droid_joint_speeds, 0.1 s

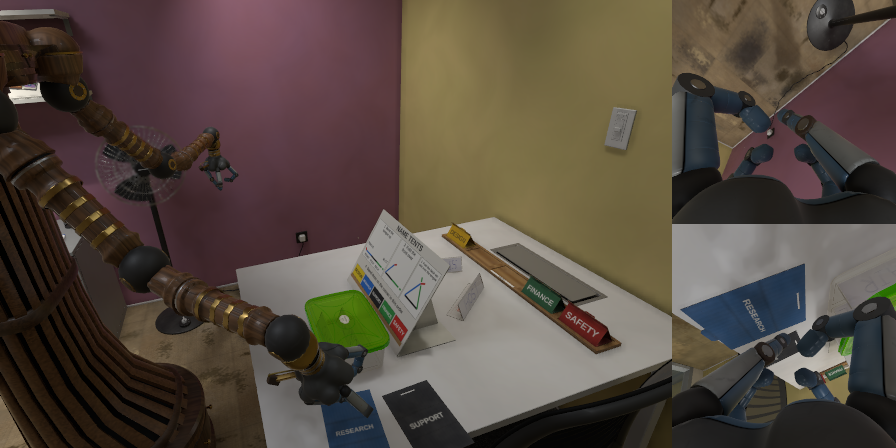R joints 17 33 34 64 10 -85 -77, 740 -577 83, 41 22 -88, 78 42 47, 14, tips 0 0 179, 34 0 132, 0 34 132, -34 0 132. L joints 53 38 12 64 -9 -98 -58, 446 874 142, -1 5 -100, -99 -10 0, 15, tips 0 0 179, 35 0 132, 0 -35 132, -34 0 132. Torso joints 453. Base. Camera 598 -1208 814, 20 88 -42, 97 -24 -5

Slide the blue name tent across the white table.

[0.12, -0.05, 0.00, -0.29, 0.05, 0.27, -0.18, 0.93, 0.000, 0.000, 0.000, 0.000, 0.000, 0.000, 0.000, 0.000, 0.000, 0.000, 0.000, 0.000, 0.00, 0.00, 0.00, 0.00, 0.00, 0.00, 0.00, 0.92, 0.000, 0.000, 0.000, 0.000, 0.000, 0.000, 0.000, 0.000, 0.000, 0.000, 0.000, 0.000, 0.001, 0.000, 0.000, 0.00]
